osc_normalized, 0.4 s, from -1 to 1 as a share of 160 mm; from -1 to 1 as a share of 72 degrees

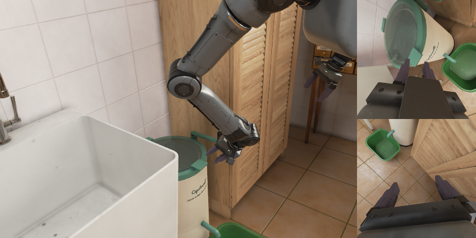R 507 -200 786, 21 41 -89, 96 11 28, 94. L 368 301 627, 50 51 -70, -34 -63 -70, 36. Base. Camera -608 546 1333, 88 -10 -46, -15 -99 -8

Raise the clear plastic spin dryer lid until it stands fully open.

[0.000, 0.000, 0.000, 0.000, 0.000, 0.000, -1.00, -0.034, 0.136, -0.144, 0.107, 0.033, -0.148, 0.23, 0.000, 0.000, 0.000]
